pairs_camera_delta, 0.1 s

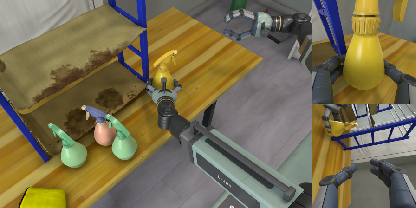R 268 -290 994, -99 -2 16, -9 -73 -68, 30, tips 0 -25 145, 12 23 146, -12 23 147. L 27 -84 1059, -4 -53 85, 100 -3 3, 74, tips 0 48 145, 12 -44 146, -12 -43 146. Camera 874, -2 -62 -79

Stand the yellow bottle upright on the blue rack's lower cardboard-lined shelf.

R: position x=+1 y=-2 z=+0 rotation rx=+0.0 ry=+0.3 rz=+0.4 grip=-1 index index_x=+0 index_y=+0 index_z=+0 middle middle_x=+0 middle_y=+0 middle_z=+0 | L: position x=-48 y=+13 z=-26 rotation rx=-0.7 ry=-5.5 rz=-7.1 grip=-15 thumb thumb_x=+0 thumb_y=-13 thumb_z=-1 index index_x=+0 index_y=+9 index_z=-1 middle middle_x=+0 middle_y=+9 middle_z=-1
